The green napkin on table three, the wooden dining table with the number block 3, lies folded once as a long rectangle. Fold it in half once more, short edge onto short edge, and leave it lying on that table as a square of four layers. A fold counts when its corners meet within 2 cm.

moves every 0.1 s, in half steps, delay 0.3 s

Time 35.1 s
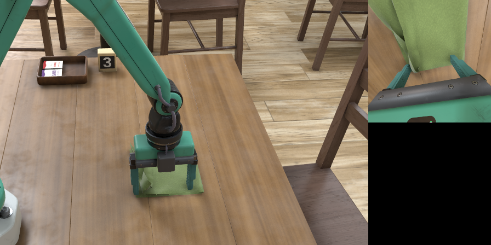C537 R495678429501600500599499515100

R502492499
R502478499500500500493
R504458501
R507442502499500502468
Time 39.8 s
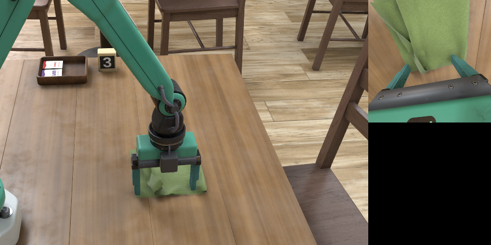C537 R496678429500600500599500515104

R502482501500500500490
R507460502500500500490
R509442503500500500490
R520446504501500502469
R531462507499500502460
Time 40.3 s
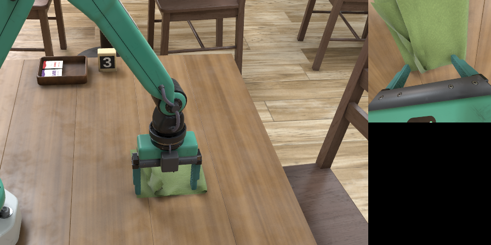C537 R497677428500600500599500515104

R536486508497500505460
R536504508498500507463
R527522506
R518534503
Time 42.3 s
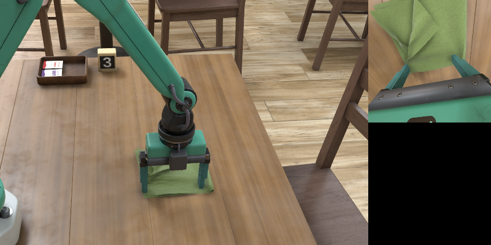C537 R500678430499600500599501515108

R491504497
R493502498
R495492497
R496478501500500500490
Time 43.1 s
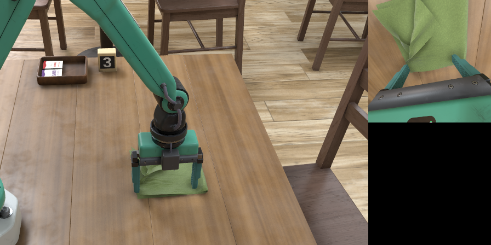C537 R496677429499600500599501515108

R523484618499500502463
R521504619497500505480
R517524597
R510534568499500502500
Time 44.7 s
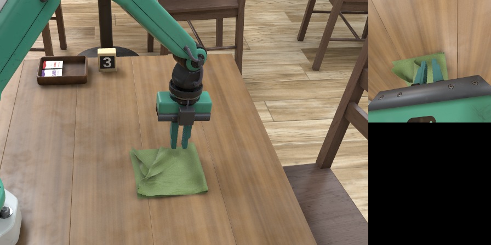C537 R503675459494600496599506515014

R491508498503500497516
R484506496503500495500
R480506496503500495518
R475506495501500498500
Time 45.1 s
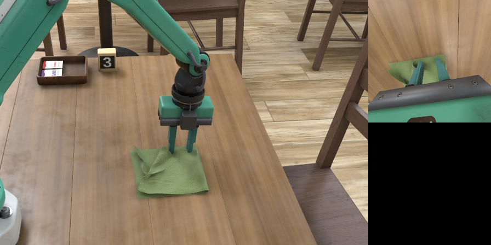C537 R504678459494600496599507516041

R475506495501500498517
R471504494
R473504494500500500516
R471504494500500500500
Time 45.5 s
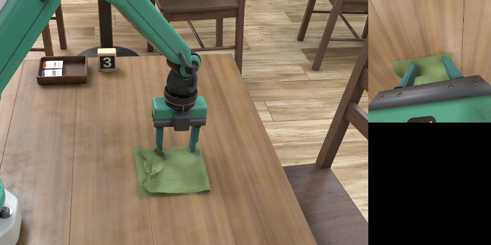C537 R500678459497600498599503516080

R474504495500500500511
R474504495
R475504495500500500503
R480504496
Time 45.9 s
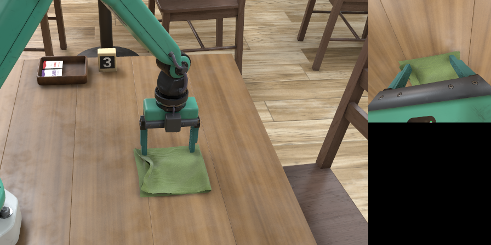C537 R497678458498600499599502516106

R482502495
R489502497
R493500498
R496490499
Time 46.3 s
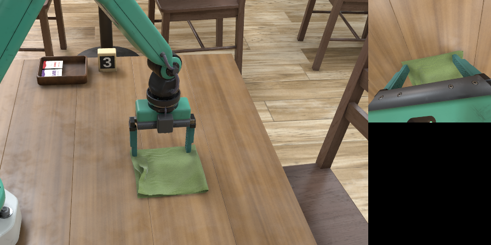C537 R493678457499600500599501516110

R497476497
R498448492
R497426484
R500412465501500498500
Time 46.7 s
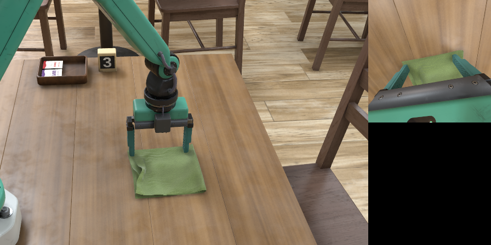C537 R492677457499600499599501516110

R503412443
R506426425
R507444419
R506466429
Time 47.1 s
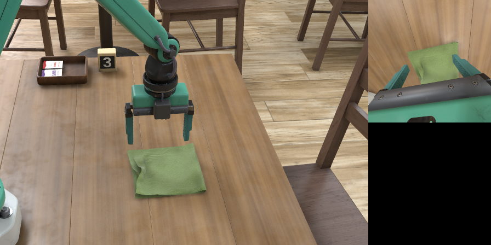C537 R492665454500600500599501516110

R505480446
R503492470
hold
hold
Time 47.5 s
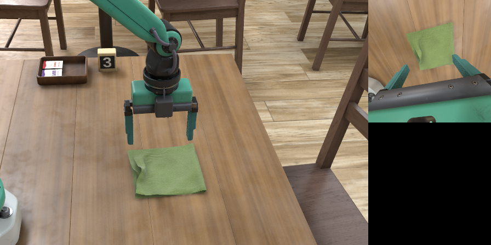C537 R493656441500600500599500516110

hold
R507510502500502500474
R512522507500502500460
R522546512500502500460
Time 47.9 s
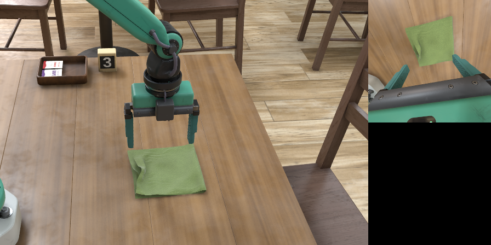C537 R493655438500600500599500516110

R528564517499500502461
R530578516497500505500
R529582514497500505500
R522574510
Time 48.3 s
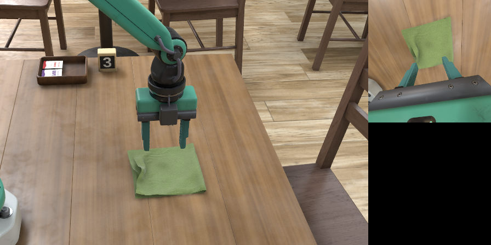C537 R496660439500600500599500515052

R512562507
R505544503500500500500
R501530502500500500515
R496516501
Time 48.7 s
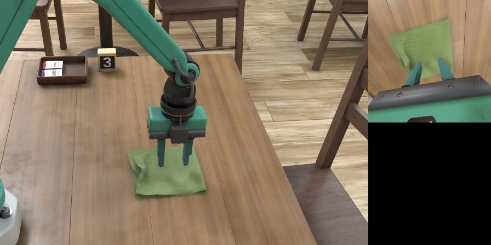C537 R500673442497600498599503515041

R491508498500500500529
R487502498
R482502497501500498516
R478502496
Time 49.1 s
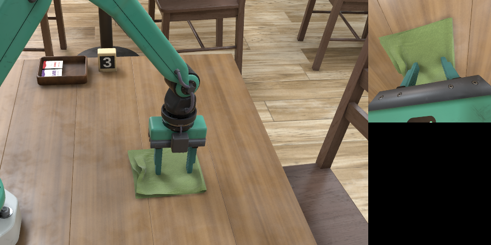C537 R500678442497600498599503515066

R476502497500500500514
R475502495500500500500
R476502497500500500508
R478502496
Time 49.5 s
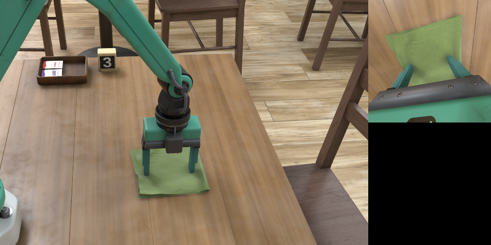C537 R498678442498600499599502515096

R480502498
R484502496
R489502497
R493502498
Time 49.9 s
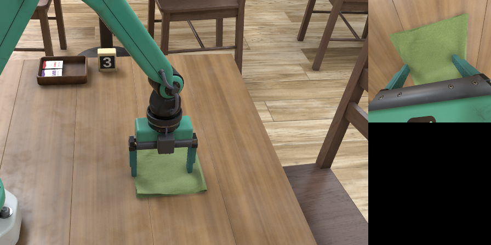C537 R494678441499600499599501515108

R496500499
R498490499
R498474499
R499448498500500500500
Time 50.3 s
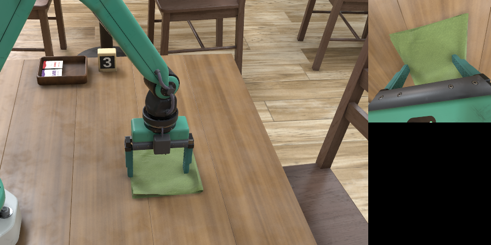C537 R492678441499600499599501515108

R501424496
R504410493501500498500
R505408490
R505420488
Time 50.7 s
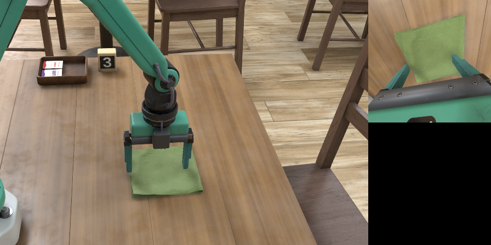C537 R492673441499600499599501515108

R505438488
R504464493
R501484498500500500500
R500496500
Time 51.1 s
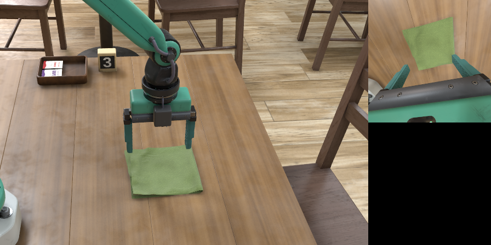C537 R493658439500600500599500515108

hold
hold
R492506509500498500474
R483514520500498500460
R465532542501498498460
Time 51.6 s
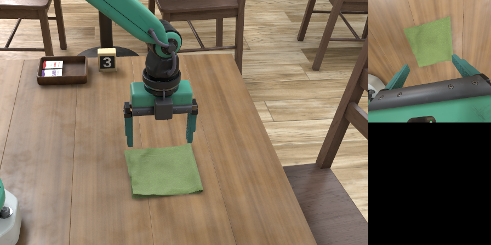C537 R493655438500600500599500515108

R449548559501500498460
R439562573503500497468
R437570575503500497485
R446570564503500497500
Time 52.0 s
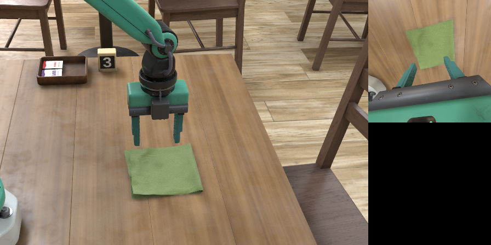C537 R489658443500600500599500516052

R460566548503500497500
R476554530
R486544517
R494532508
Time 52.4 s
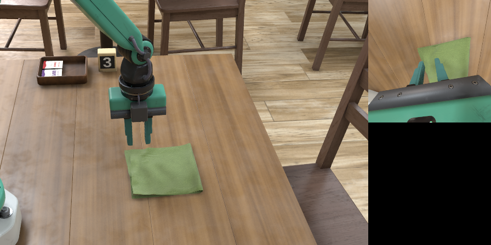C537 R480668453502600502599498516027

R499524502
R500516500
hold
hold
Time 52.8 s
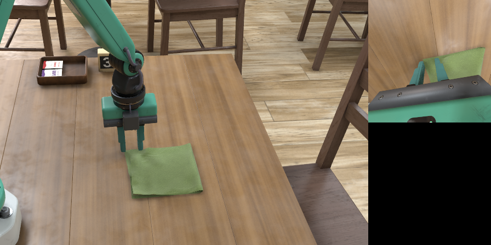C537 R477676457503600502599497516027

R500502500502500499497
hold
hold
R500502500500500500500
R500502500500500500496
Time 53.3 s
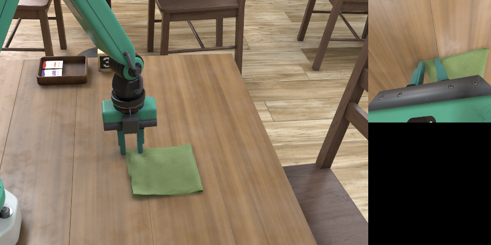C537 R477678457503600503599497516027

hold
R498502499500500500496
R496502499
R493502498501500498497
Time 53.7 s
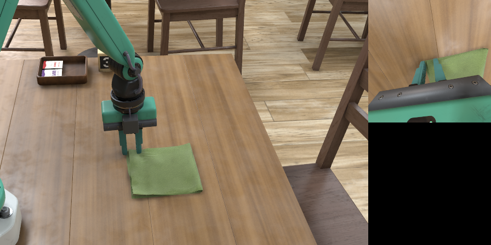C537 R477678457503600503599496516020

R493502498501500498492
R493502498
R496502499502500499509
R498500499500500500500
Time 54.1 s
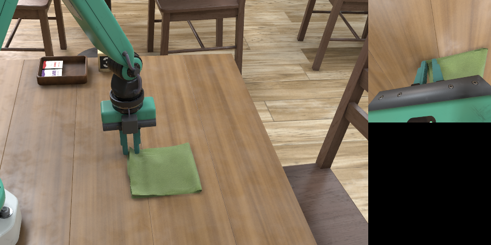C537 R476678457504600503599496516008

R498490499
R500476500497500503518
R505450496495500506500
R512430492492500509536
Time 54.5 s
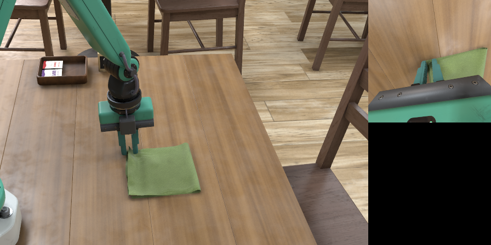C537 R476678457505600504599495515016

R530418474
R547418456497500505540
R561428440499500502534
R565440432500500500519
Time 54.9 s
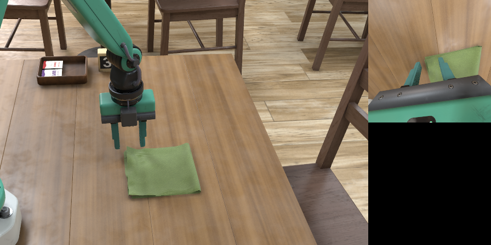C537 R477671457502600502599498516055

R556456437500500500500
R545470449
R527484467
R514494483
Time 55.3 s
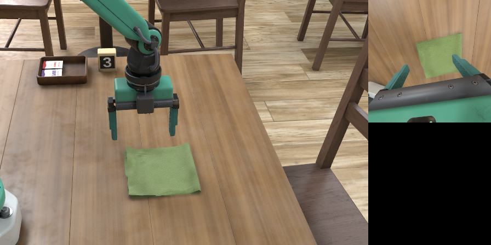C537 R485659448500600500599500516110

hold
hold
hold
hold
